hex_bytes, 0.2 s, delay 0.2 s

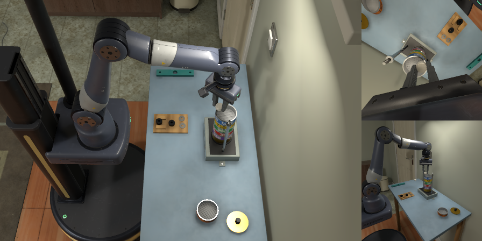R 143 1041 729, 0 100 0, -80 0 61, 26. Base. Camera 1284, 1 84 54, 100 -1 0

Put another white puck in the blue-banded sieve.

7F37DE8FB800800800D62800800800
